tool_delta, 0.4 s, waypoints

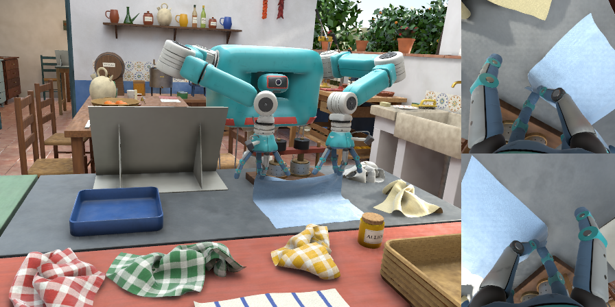R 107 367 1116, 0 100 -3, -24 3 97, 0, tips 0 -6 123, 75 0 122, 0 7 124, -84 0 118. L 355 365 1181, 3 99 -10, 24 -10 -96, 0, tips 0 6 124, 75 0 122, 0 -6 124, -81 0 120. Base. Camera 452, 1 26 96, 100 -4 0

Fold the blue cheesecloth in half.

R500459478504500500500t500530475i500500500m500459457r499500499 L501541480493500500501t500468473i500500500m500540458r496500497 B500500500
